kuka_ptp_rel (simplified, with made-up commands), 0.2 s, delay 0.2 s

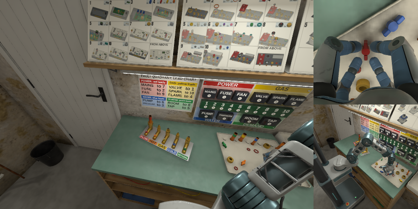R joints 37 15 31 102 0 47 -69, 433 -417 38, 0 0 -100, 96 28 0, 30, tips 0 -24 157, 24 0 157, 0 24 157, -24 0 157. Torso joints 550. Base. Camera 25 179 735, 78 15 -61, 19 -98 0

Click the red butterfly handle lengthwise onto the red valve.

PTP_REL {A1 -0.07, A2 0.00, A3 -0.05, A4 0.19, A5 0.00, A6 -0.15, A7 0.07}
GRIP(30.2)
